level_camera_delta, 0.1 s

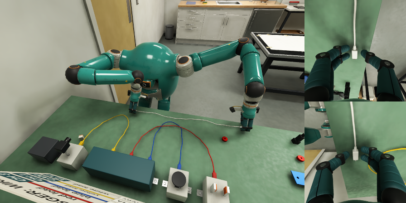R -134 627 605, -18 98 -2, -18 -6 -98, 27, tips 0 -23 145, 12 21 147, -12 21 147. L 478 627 460, 16 98 -9, 27 5 96, 26, tips 0 22 145, 12 -21 146, -12 -21 147. Base. Camera 1499, -2 68 73, 100 3 0

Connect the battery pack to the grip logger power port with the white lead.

R500506501500500500501t500500500i500501500m500501500 L500507500500500500500t500500500i500499500m500499499
